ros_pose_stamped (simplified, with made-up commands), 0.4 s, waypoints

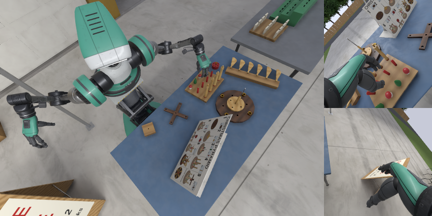R 111 -508 1075, 0 0 -100, 67 -74 0, 96, tips 15 -12 123, 21 106 124, 4 106 125, -13 107 122, -28 104 102. L 397 422 906, 1 -3 -100, -95 31 -2, 38, tips 15 -21 124, 24 -73 125, 6 -73 126, -10 -40 66, -21 -39 59. Base. Camera 769 -191 1744, -41 25 -88, 71 69 -13
right_pose: {position: {x: 0.1108, y: -0.5080, z: 1.0747}, orientation: {x: 0.933, y: 0.361, z: 0.000, w: 0.001}}
right_gripper: {position: 0.0960}
right_thumb: {thumb_x: 0.0150, thumb_y: -0.0121, thumb_z: 0.1231}
right_index: {index_x: 0.0211, index_y: 0.1057, index_z: 0.1242}
right_middle: {middle_x: 0.0040, middle_y: 0.1063, middle_z: 0.1253}
right_ring: {ring_x: -0.0125, ring_y: 0.1067, ring_z: 0.1216}
right_little: {little_x: -0.0281, little_y: 0.1044, little_z: 0.1022}
left_pose: {position: {x: 0.3974, y: 0.4223, z: 0.9060}, orientation: {x: 0.587, y: -0.809, z: 0.015, w: 0.006}}
left_gripper: {position: 0.0375}
left_thumb: {thumb_x: 0.0147, thumb_y: -0.0208, thumb_z: 0.1243}
left_index: {index_x: 0.0236, index_y: -0.0734, index_z: 0.1255}
left_middle: {middle_x: 0.0065, middle_y: -0.0732, middle_z: 0.1257}
left_ring: {ring_x: -0.0096, ring_y: -0.0402, ring_z: 0.0657}
left_little: {little_x: -0.0214, little_y: -0.0392, little_z: 0.0594}
base: {forward: 0.0000, left: 0.0000, turn_left: 0.000}

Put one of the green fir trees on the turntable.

right_pose: {position: {x: 0.1108, y: -0.5079, z: 1.0748}, orientation: {x: 0.933, y: 0.361, z: 0.000, w: 0.001}}
right_thumb: {thumb_x: 0.0149, thumb_y: -0.0120, thumb_z: 0.1231}
right_index: {index_x: 0.0211, index_y: 0.1056, index_z: 0.1243}
right_ring: {ring_x: -0.0126, ring_y: 0.1067, ring_z: 0.1216}
left_pose: {position: {x: 0.3675, y: 0.4085, z: 0.8535}, orientation: {x: 0.533, y: -0.846, z: 0.003, w: -0.002}}
left_gripper: {position: 0.0372}
left_thumb: {thumb_x: 0.0148, thumb_y: -0.0206, thumb_z: 0.1243}
left_index: {index_x: 0.0236, index_y: -0.0735, index_z: 0.1255}
